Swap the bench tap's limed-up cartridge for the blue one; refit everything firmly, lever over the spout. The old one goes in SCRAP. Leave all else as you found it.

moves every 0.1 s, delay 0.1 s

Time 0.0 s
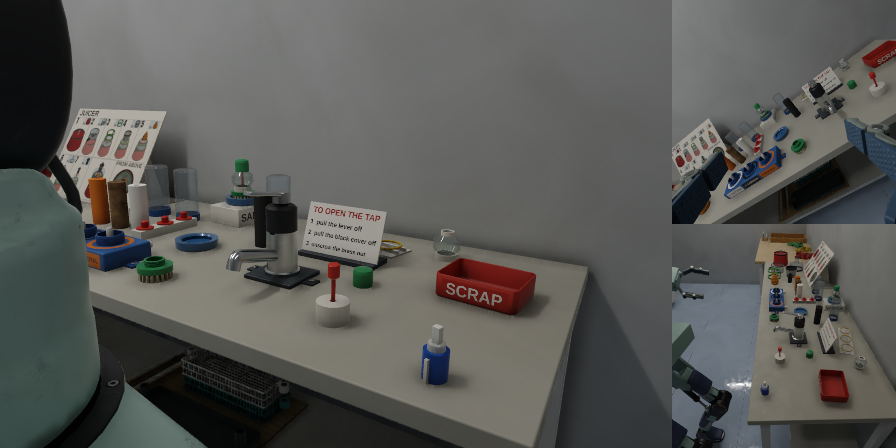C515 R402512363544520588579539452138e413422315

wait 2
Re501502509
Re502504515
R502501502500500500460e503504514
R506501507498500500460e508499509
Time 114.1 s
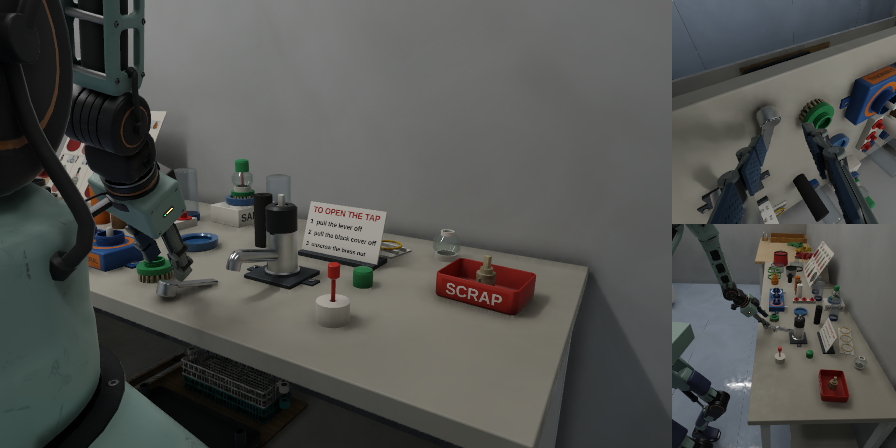C515 R436560421494579561414464537050e458426346

R501500502483502509500
R500500502483501508500
R501500501483501507500
R500500501483502507500
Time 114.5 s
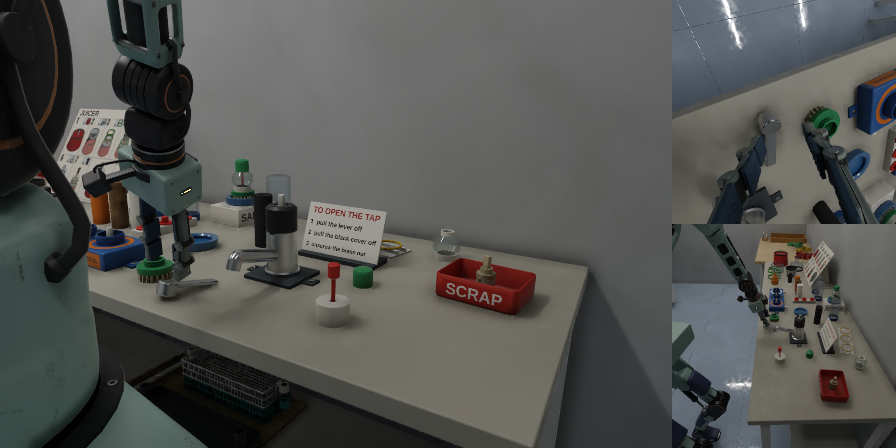C515 R436560422484590540420464548050e459425346

R500500502483502507500
R501501502482502506500
R501501501482502506500
R501501501482502505500
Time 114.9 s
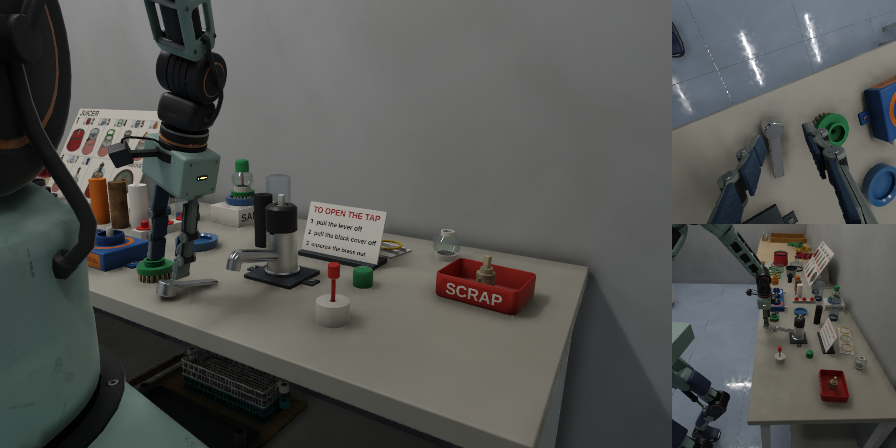C515 R437560423475596516425471559050e457430352

R502502501483502505500
R500502501483502505500
R501501502482502505500
R501501502482502504500
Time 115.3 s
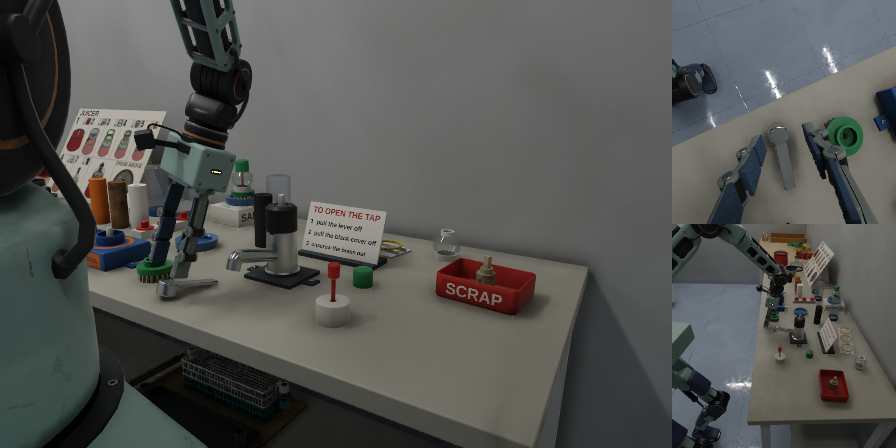C515 R437561424469595494428480567050e458440361

R501502501482502504500
R500501501485501503500
R501501501488501503500
R500500500493500502500
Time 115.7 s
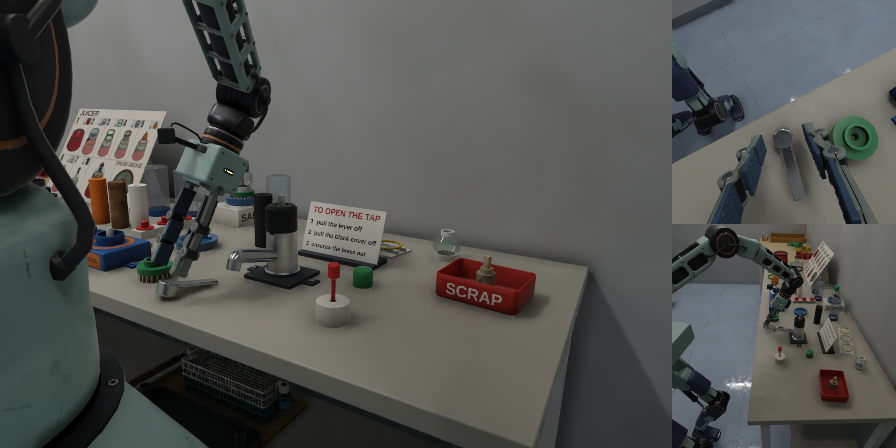C515 R438561425463588471431495572050e460456371

hold
R499500499500500500500
hold
R500502500500500500496
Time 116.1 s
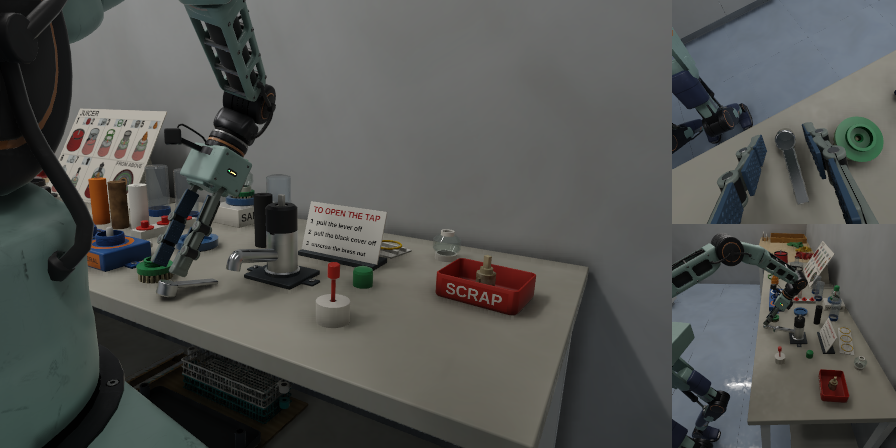C515 R438561425462585463431500573050e460461374

R498510498500499500500
R496518496500498500500
R495518496500497500500
R497513497
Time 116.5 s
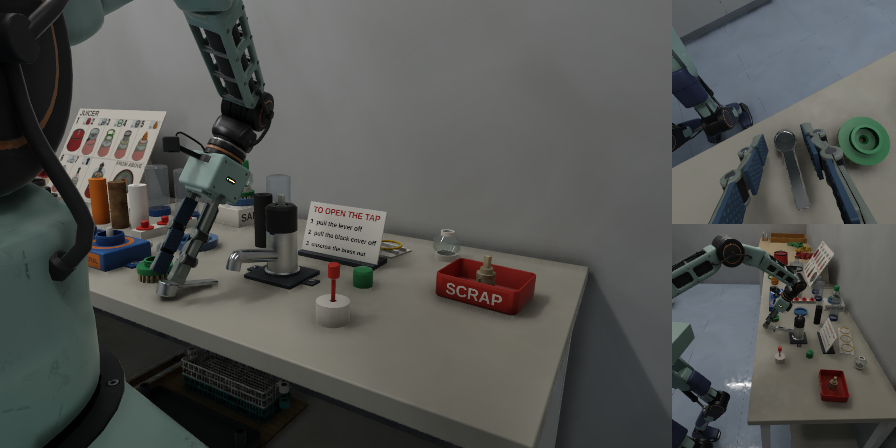C515 R437564424462585463431500572046e460462374

R499508498
hold
hold
R500500500
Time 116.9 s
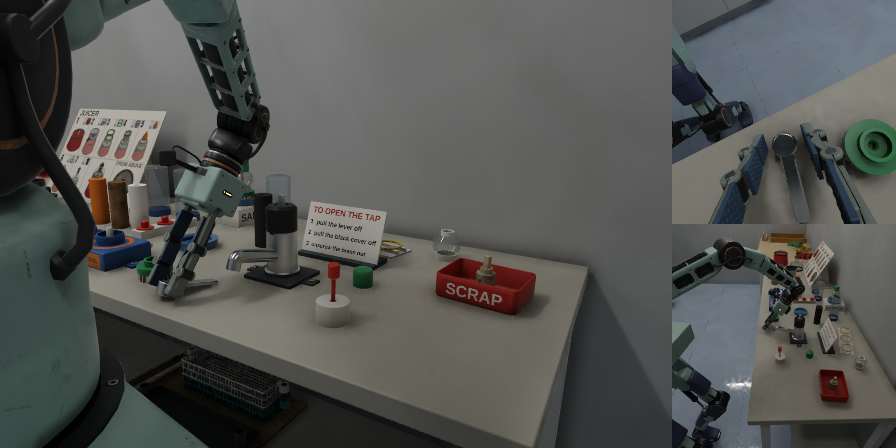C515 R436569423463585462429500570046e460464375

R500500500500500500471
hold
hold
hold
hold
